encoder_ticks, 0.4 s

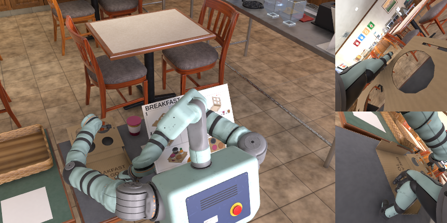R joints 120 10 -92 107 -150 90 -100, 373 172 781, -4 -1 -100, 90 44 -4, 31, tips 13 9 91, 13 69 91, 5 37 62. L joints 82 44 -52 65 53 -57 58, 789 187 796, 27 -2 -96, -96 7 -27, 0, tips 55 -81 67, 19 -56 82, 4 -58 86. Torso joints 112. Base. Camera -500 452 1853, 71 -38 -60, -47 -88 1
3415,2161,1006,3269,342,3073,906,31,13,9,91,13,69,91,5,37,62,2976,2544,1453,2793,2656,1401,2710,0,55,-81,67,19,-56,82,4,-58,86,112,0,0,2048

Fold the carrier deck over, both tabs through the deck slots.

3409,2160,1004,3262,349,3069,900,35,13,9,91,12,76,93,5,36,62,3021,2604,1486,2893,2783,1243,2734,0,55,-81,67,20,-55,81,4,-58,86,112,0,0,2048
